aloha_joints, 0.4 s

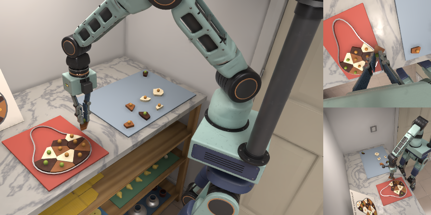R joints -39 39 -29 101 25 47 18, 509 149 102, 0 -1 -100, -34 -94 1, 12. Torso joints 425. Base. Camera -31 780 719, 29 -77 -56, -90 -42 10
[-0.688, 0.684, -0.511, 1.762, 0.429, 0.814, 0.320, 0.09, 0.425, 0.000, 0.000, 0.000]

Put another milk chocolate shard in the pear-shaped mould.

[-0.753, 0.873, -0.483, 1.413, 0.445, 0.961, 0.509, 0.00, 0.424, 0.000, 0.000, 0.000]
